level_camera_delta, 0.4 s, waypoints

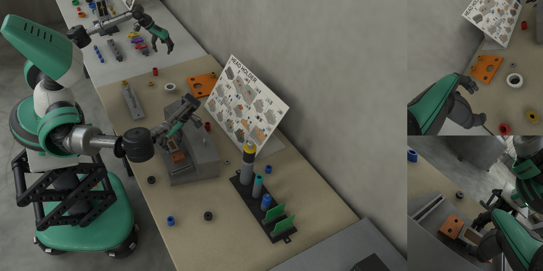R -142 1103 950, -1 100 1, -89 0 -46, 34, tips 15 22 124, 24 71 125, 6 71 125, -10 43 56, -22 42 51. L -221 997 1512, 0 100 0, -99 0 16, 53, tips 15 -13 125, 24 -81 126, 7 -81 126, -10 -40 66, -21 -39 59. Base. Camera 1168, 0 74 67, 100 1 0

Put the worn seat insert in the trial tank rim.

R500512500501502500485t502525493i498487497m500488496r500500500l500500500 L500500500500501500501t500500500i500500500r500500499l500500500
